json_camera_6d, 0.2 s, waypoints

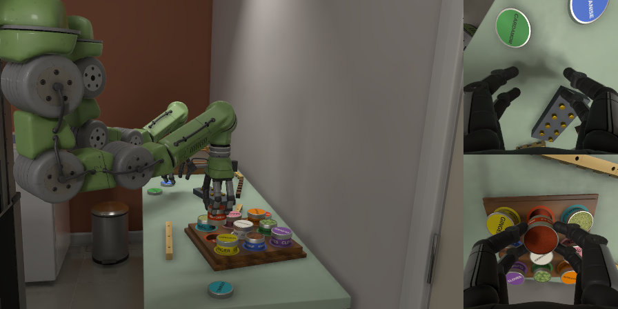R -41 149 1191, -5 98 21, -38 -21 90, 34, tips 19 -25 146, 18 26 146, -18 27 146, -18 -26 146. L -214 91 1670, -3 98 22, 56 -16 81, 64, tips 19 40 146, 18 -40 147, -18 -40 147, -18 40 146. Base. Camera 515, 4 -98 -21
{"right": {"position": [-0.041, 0.149, 1.191], "rotation": [-0.925, 0.033, -0.378, -0.376, -0.211, 0.902], "gripper": 0.034, "thumb": [0.019, -0.025, 0.146], "index": [0.018, 0.026, 0.146], "middle": [-0.018, 0.027, 0.146], "ring": [-0.018, -0.026, 0.146]}, "left": {"position": [-0.214, 0.091, 1.670], "rotation": [-0.825, -0.149, 0.545, 0.564, -0.163, 0.810], "gripper": 0.064, "thumb": [0.019, 0.040, 0.146], "index": [0.018, -0.040, 0.147], "middle": [-0.018, -0.040, 0.147], "ring": [-0.018, 0.040, 0.146]}, "base": [0.000, 0.000, 0.000]}

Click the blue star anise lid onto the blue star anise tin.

{"right": {"position": [-0.041, 0.149, 1.191], "rotation": [-0.925, 0.032, -0.378, -0.376, -0.210, 0.903], "gripper": 0.020, "thumb": [0.019, -0.011, 0.141], "index": [0.018, 0.005, 0.139], "middle": [-0.018, 0.005, 0.140], "ring": [-0.018, -0.005, 0.139]}, "left": {"position": [-0.236, 0.082, 1.722], "rotation": [-0.856, -0.151, 0.495, 0.516, -0.168, 0.840], "gripper": 0.064, "thumb": [0.019, 0.040, 0.146], "index": [0.018, -0.041, 0.147], "middle": [-0.018, -0.041, 0.147], "ring": [-0.018, 0.041, 0.146]}, "base": [0.000, 0.000, 0.000]}
